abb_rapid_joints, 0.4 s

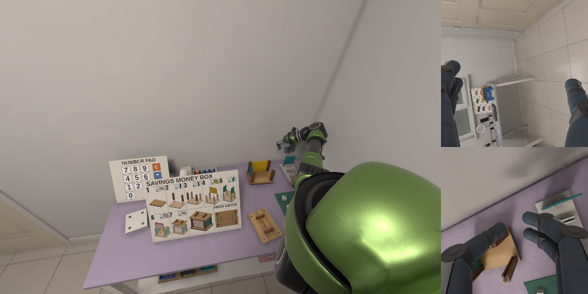R joints 64 56 39 55 -92 70, 514 -806 178, 38 -12 -92, -70 -69 -20, 20, tips 0 -19 146, 12 18 147, -12 18 147. L joints 36 -7 135 0 -104 -1, 446 487 201, 73 53 -44, -36 -26 -90, 126, tips 0 75 145, 12 -74 147, -12 -74 147. Torso joints 578. Base. Head -35 40. Camera 102 -51 834, 63 -44 -64, -57 -82 0
T_ROB_R: MoveAbsJ [63.7,55.6,39.2,54.8,-92.0,69.6], vmax, fine, tool0;
T_ROB_R: g_MoveTo 20.3;
T_ROB_R: Set_thumb [0.0,-19.3,145.5];
T_ROB_R: Set_index [11.5,18.2,146.9];
T_ROB_R: Set_middle [-11.5,18.1,146.9];
T_ROB_L: MoveAbsJ [36.4,-7.3,135.2,0.1,-104.2,-0.5], vmax, fine, tool0;
T_ROB_L: g_MoveTo 126.1;
T_ROB_L: Set_thumb [0.0,75.2,145.4];
T_ROB_L: Set_index [11.5,-74.1,146.5];
T_ROB_L: Set_middle [-11.5,-74.1,146.5];
Set_torso [577.8];
Set_base [0.0,0.0,0.0];
Set_head [-35.0,39.6];

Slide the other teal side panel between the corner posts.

T_ROB_R: MoveAbsJ [63.9,51.6,43.0,50.0,-63.7,106.3], vmax, fine, tool0;
T_ROB_R: Set_thumb [0.0,-19.2,145.5];
T_ROB_R: Set_index [11.5,18.1,147.0];
T_ROB_R: Set_middle [-11.5,18.0,147.0];
Set_base [0.0,-0.1,0.0];
